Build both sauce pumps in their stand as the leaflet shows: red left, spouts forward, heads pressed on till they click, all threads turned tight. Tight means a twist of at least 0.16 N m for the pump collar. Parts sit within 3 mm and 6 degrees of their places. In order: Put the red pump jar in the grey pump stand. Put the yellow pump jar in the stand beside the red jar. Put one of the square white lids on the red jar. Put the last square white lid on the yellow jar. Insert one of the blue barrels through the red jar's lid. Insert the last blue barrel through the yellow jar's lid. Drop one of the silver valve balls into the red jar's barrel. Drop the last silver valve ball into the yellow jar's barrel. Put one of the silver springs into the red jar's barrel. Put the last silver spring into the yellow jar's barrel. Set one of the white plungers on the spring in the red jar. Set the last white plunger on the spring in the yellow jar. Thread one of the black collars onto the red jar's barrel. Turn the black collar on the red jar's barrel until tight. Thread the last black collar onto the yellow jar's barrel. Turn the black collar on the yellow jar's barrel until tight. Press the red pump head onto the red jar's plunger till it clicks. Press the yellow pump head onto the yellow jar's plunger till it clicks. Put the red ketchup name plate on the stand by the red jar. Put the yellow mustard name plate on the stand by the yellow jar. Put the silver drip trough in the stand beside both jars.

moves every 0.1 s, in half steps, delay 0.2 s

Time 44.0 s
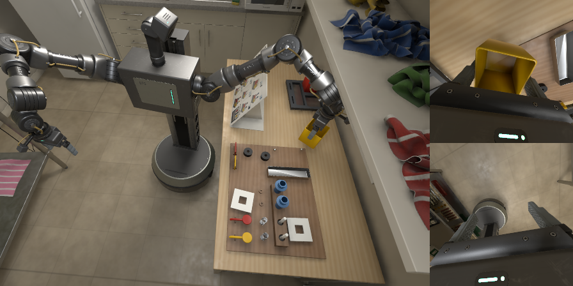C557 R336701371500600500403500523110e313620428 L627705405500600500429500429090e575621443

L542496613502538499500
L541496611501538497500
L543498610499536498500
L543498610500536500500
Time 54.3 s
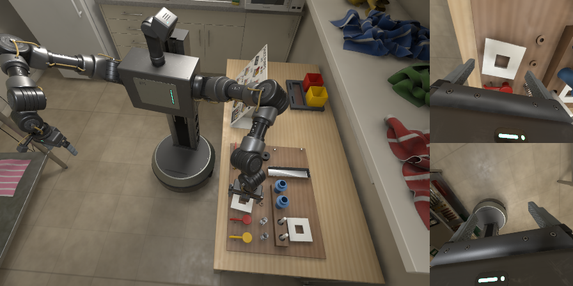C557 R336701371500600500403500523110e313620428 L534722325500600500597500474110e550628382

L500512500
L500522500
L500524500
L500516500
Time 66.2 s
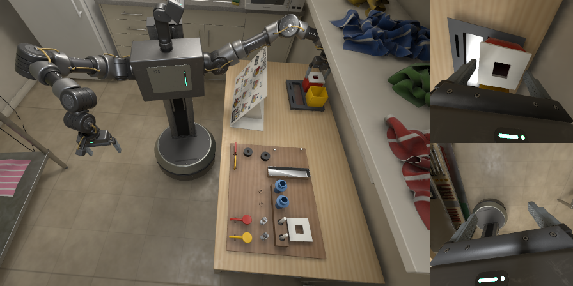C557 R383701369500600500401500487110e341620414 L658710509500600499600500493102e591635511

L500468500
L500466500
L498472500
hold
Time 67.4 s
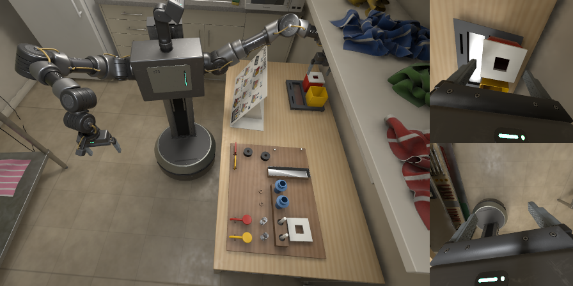C557 R382701369500600500401500487110e340620414 L658704508500600499600500493102e590632507

R494508490 L498498484 B551497436
R494504496 B559496429
B563495424
L498498498 B564495424
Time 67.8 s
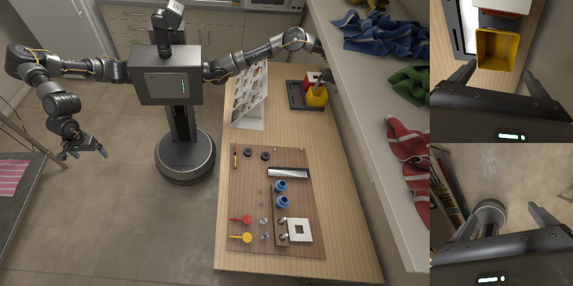C557 R367701362500600500400500500110e331620412 L658704465500600499598500480102e591632472

B561495427
B556496434
B547497446
L501498508 B536498460
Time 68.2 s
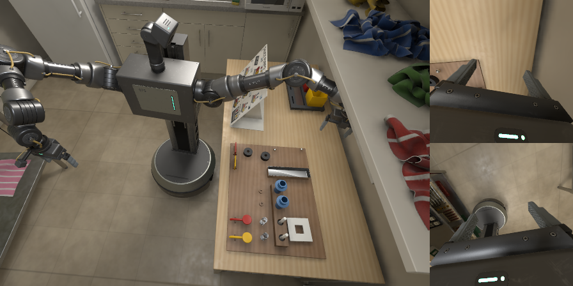C557 R334701355500600500403500524110e310620413 L642704383500600500590500457102e577632402

B524499472
R504496505 L504500509
R505496502 L505500511
hold
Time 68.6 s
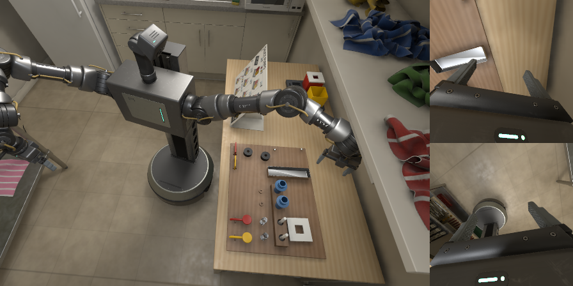C557 R320701354500600500406500534110e304620414 L629704350500600500585500448102e569632381

hold
hold
hold
hold
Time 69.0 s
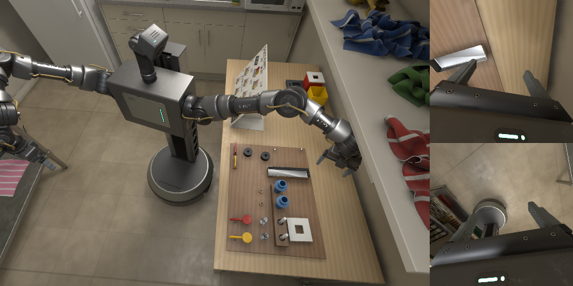C557 R320701354500600500406500534110e304620413 L629704351500600499585500448102e569632381

hold
hold
hold
hold
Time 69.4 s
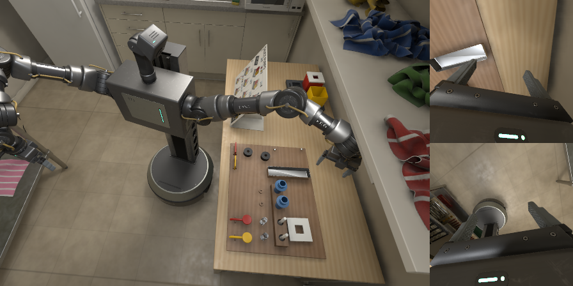C557 R320701354500600500406500534110e304620413 L629704351500600499585500448102e569632381

L496482497
L496468495500500500508
L491464486500502500500
L485476478500506500500
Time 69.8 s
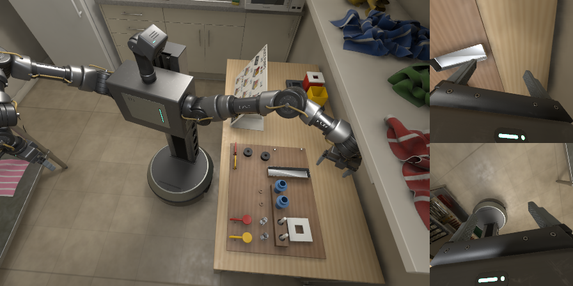C557 R320701354500600500406500534110e304620413 L629703351500600499585500448102e568632381

L483490473500514500500
L479502470500522500500
L472514458500530500500
L460520442500534500500
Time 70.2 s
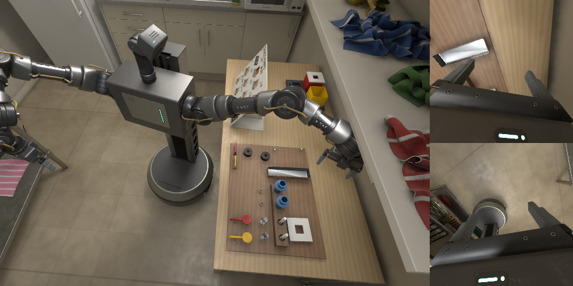C557 R320701354500600500406500534110e304620413 L627698347500600499583500444110e566629378

L452526430500538500500
L449526424500540500500
L449528424500540500500
L452528425500540500500
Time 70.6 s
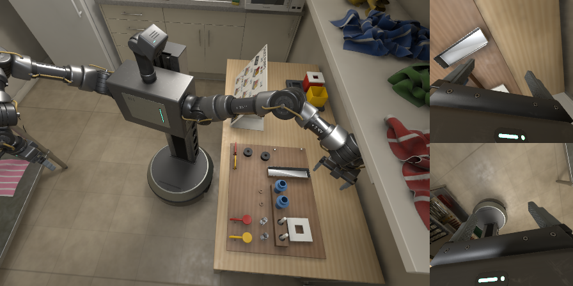C557 R320701354500600500406500534110e304620413 L618703335500600500566500425110e563628374

L450528426498540501500
L450526426498538501500
L449526424498540501500
L449526424500540500500
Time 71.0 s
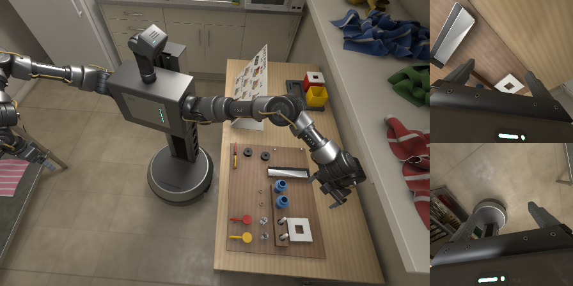C557 R320701354500600500406500534110e304620413 L610707322500600500547500412110e560629368

L449528424500540500500
L452528425500538500500
L456524434498536501500
L463520444498532501500
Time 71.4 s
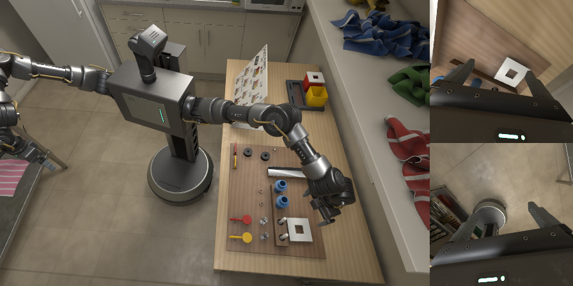C557 R320701354500600500406500534110e304620413 L600713308500600501522501402110e555631359

L474514464497524499500
L485512478497516499500
L491524486
L492540488
